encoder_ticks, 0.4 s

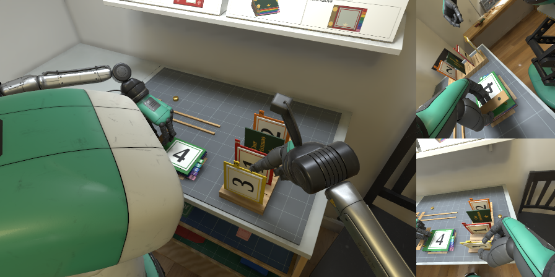R joints 111 52 -73 124 -84 67 -94, 422 8 215, -31 60 -74, 95 15 -28, 4, tips 15 33 124, 15 61 126, 7 43 74, -10 40 66, -22 39 60. L joints 73 116 -63 126 134 -61 -65, 348 346 75, 1 -1 -100, -39 92 -1, 20, tips 15 -29 124, 23 -64 125, 6 -63 126, -10 -43 56, -22 -41 52. Torso joints 159. Base. Camera 142 -237 667, 38 59 -71, 81 -59 -6
3306,2636,1219,3463,1093,2805,982,4,15,33,124,15,61,126,7,43,74,-10,40,66,-22,39,60,2875,3366,1333,3487,3572,1351,1305,20,15,-29,124,23,-64,125,6,-63,126,-10,-43,56,-22,-41,52,159,0,0,2048

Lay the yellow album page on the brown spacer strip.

3248,2673,1228,3453,1063,2726,735,4,15,32,124,15,61,126,6,43,74,-10,40,66,-21,39,60,2875,3366,1333,3487,3572,1350,1306,5,15,-38,122,23,-61,124,6,-59,124,-10,-43,56,-21,-41,52,159,0,0,2048
